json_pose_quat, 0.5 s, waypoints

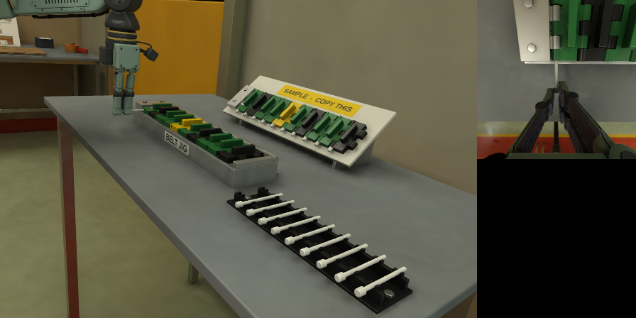R 570 133 52, -1 0 -100, -2 -100 0, 7. Base. Camera 243 -734 269, 59 73 -34, 80 -60 11
{"arm": {"position": [0.570, 0.133, 0.052], "rotation": [0.001, -1.000, 0.008, 0.006], "gripper": 0.007}, "base": [0.000, 0.000, 0.000]}

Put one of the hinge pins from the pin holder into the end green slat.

{"arm": {"position": [0.595, 0.134, 0.052], "rotation": [0.000, -1.000, 0.004, -0.001], "gripper": 0.000}}
